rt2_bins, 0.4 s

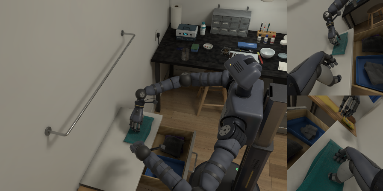R 619 52 163, 0 2 -100, -1 100 2, 49, tips 15 15 125, 22 79 126, 4 79 126, -13 80 121, -27 82 109. L 507 312 257, 5 -7 -100, -58 81 -8, 35, tips 15 -22 125, 21 -71 126, 4 -72 125, -13 -72 122, -28 -74 110. Base. Camera 159 1063 1458, 28 -68 -68, -94 -33 -6

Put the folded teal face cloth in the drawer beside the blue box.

0 128 128 120 128 128 128 124 128 128 128 128 128 128 128 128 128 128 128 128 128 128 128 128 128 128 128 128 128 163 128 128 128 128 128 128 128 128 128 128 128 128 128 128 128 128 128 128
